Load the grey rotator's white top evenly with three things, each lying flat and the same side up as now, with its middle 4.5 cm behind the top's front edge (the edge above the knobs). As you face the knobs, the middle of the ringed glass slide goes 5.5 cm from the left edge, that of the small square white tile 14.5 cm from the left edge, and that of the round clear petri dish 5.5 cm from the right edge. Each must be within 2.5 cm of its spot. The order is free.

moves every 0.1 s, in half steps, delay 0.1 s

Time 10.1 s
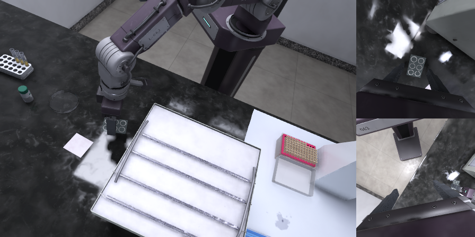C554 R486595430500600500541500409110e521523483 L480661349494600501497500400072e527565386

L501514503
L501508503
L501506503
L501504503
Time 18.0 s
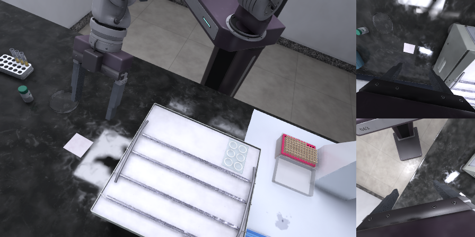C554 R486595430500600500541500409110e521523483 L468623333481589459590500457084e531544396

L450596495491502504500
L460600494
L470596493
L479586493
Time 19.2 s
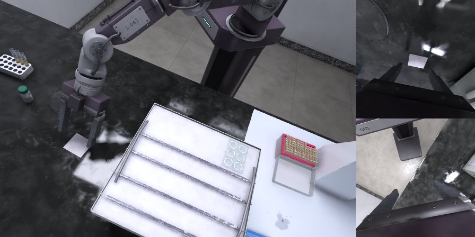C554 R486595430500600500541500409110e521523483 L457654330478587455590500456084e521570393

L505528503
L505532503497500501500
L502526501
L501518503500500500500
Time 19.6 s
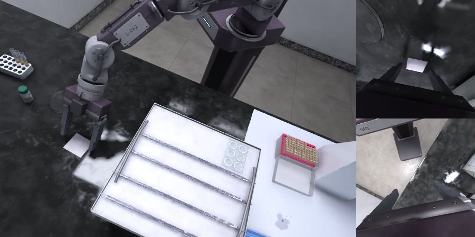C554 R486595430500600500541500409110e521523483 L457660330478586454590500456084e520573392

L503512504
L504506502
L502504501
L501502503
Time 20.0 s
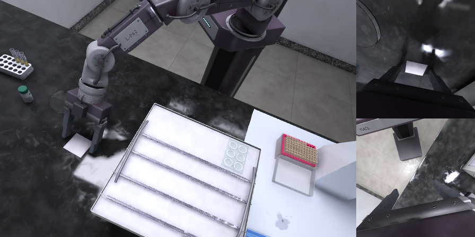C554 R486595430500600500541500409110e521523483 L457663330478587455590500456084e520575392

hold
hold
L501500503500500500460
L501500503500500500460
L501500503500500500460
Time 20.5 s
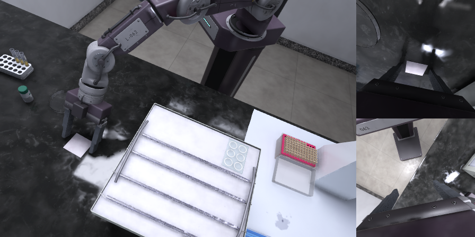C554 R486595430500600500541500409110e521523483 L457663330478586455590500456080e520575392

L501500503500500500460
L502500501500500500490
L504500502500500500490
L504500502500500500490
hold
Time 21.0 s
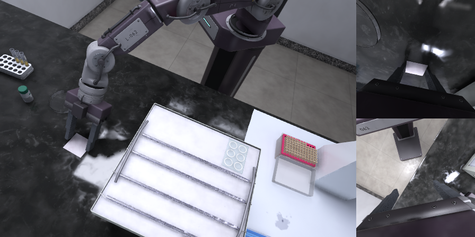C554 R486595430500600500541500409110e521523483 L457663330478586455590500456061e520575392

L501500503
hold
hold
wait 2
L502490501
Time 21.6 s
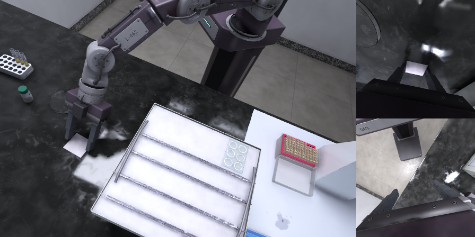C554 R486595430500600500541500409110e521523483 L457663330478586455590500456061e520575392

L504476502
L504448502
L508424502
L518406501
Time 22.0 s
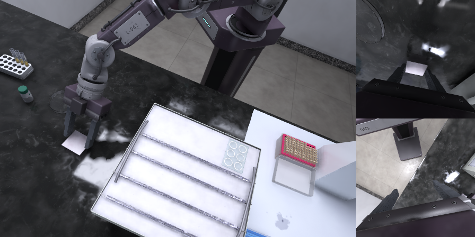C554 R486595430500600500541500409110e521523483 L458653330478586455590500456061e522567393

L525398500498498499500
L533396498
L540396497500496500500
L550400496
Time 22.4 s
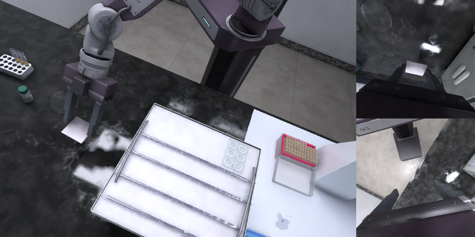C554 R486595430500600500541500409110e521523483 L463635329478586454590500457061e526554394

L558406493501496498500
L566410493501496498500
L573416492501496498500
L580422491
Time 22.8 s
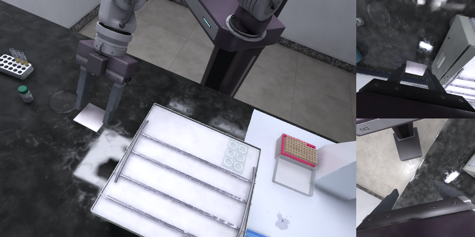C554 R486595430500600500541500409110e521523483 L477613327479586454591500459061e539535397

L585430490501496498500
L593440489
L597450489501496498500
L602460488
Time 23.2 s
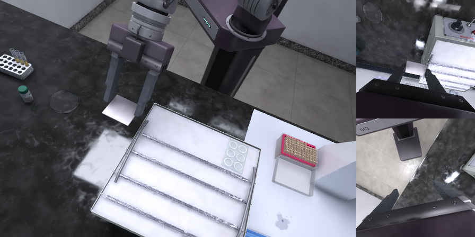C554 R486595430500600500541500409110e521523483 L496601325480586454592501461061e552525401

L605470487499496497500
L608486486498496499500
L608500486
L605518487501496498500
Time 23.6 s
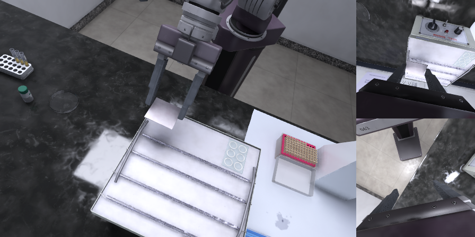C554 R486595430500600500541500409110e521523483 L518598321480586453593501463061e564519405

L600534488
L583548491
L563554493
L538546498
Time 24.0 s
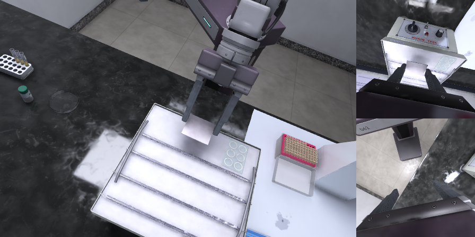C554 R486595430500600500541500409110e521523483 L536607318482587453593500464061e569518403

L518532501
L505516503
hold
hold
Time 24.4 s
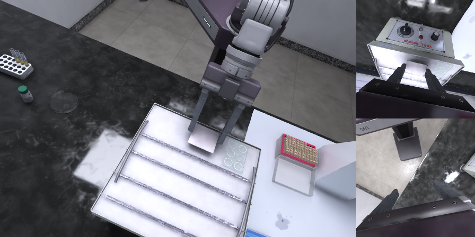C554 R486595430500600500541500409110e521523483 L538612318482587453593500464061e569519401

hold
L499508502
L499516502
L499516502
L501510503
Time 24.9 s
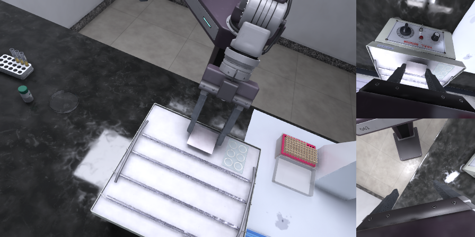C554 R486595430500600500541500409110e521523483 L538614318482587453593500464061e569520399

L501506503
L501502503499500502511
L501500503
hold
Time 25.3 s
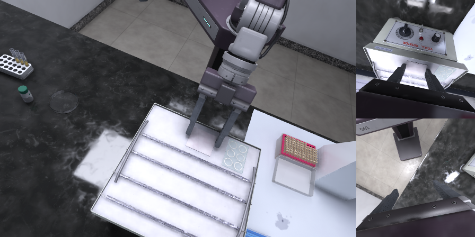C554 R486595430500600500541500409110e521523483 L538616318482586453593500464061e569520399

hold
hold
hold
L501488503
L497474505
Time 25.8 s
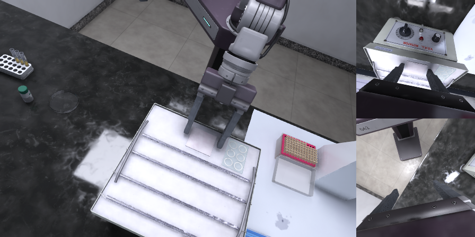C554 R486595430500600500541500409110e521523483 L538616318482586453593500464072e569520399

L485456519499502502500
L469446540500506500538
L448450558500510500500
L430460566500516500500
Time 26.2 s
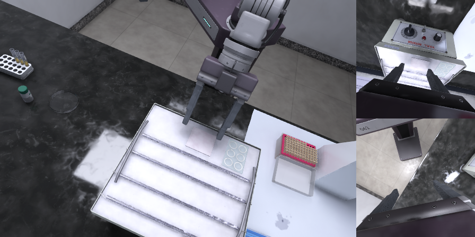C554 R486595430500600500541500409110e521523483 L533607323480586453592500462098e569516407

L419474569501520498500
L413488567503520499500
L408500564503522499500
L406506560503524499500
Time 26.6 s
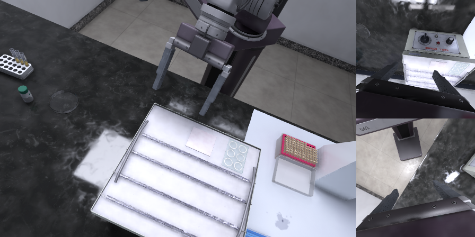C554 R486595430500600500541500409110e521523483 L516602337475587457586500450110e566515413

L405514557503524499500
L402522554502524501500
L401530551502524501500
L403536547502526501500
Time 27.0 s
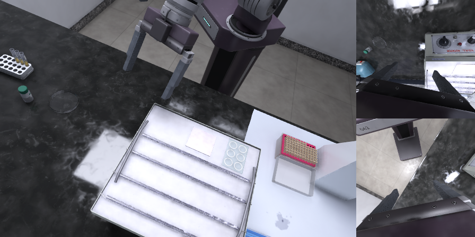C554 R486595430500600500541500409110e521523483 L496606348470587462577499436110e558518411

L406542542502526501500
L406546538502526501500
L407550536502524501500
L408554534502524501500
